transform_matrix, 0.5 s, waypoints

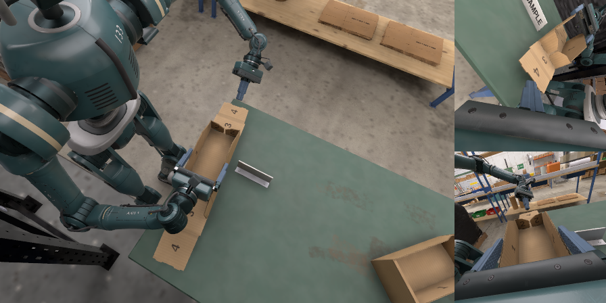R 386 -26 125, -1 97 -25, 100 1 0, 110. L 369 297 61, 5 -81 -58, -72 -43 54, 0. Base. Camera 529 -293 795, -13 43 -89, 91 40 6
right matrix: -0.002 1.000 -0.012 0.386 0.247 0.012 0.969 -0.026 0.969 -0.001 -0.247 0.125; gripper: 0.110
left matrix: 0.693 -0.720 0.048 0.369 -0.392 -0.431 -0.812 0.297 0.605 0.544 -0.581 0.061; gripper: 0.000
base: 0.000 0.000 0.000

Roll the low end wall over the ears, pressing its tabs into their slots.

right matrix: -0.002 1.000 -0.012 0.386 0.246 0.012 0.969 -0.026 0.969 -0.001 -0.246 0.125
left matrix: 0.839 -0.541 0.050 0.368 -0.278 -0.507 -0.816 0.280 0.467 0.670 -0.577 0.024
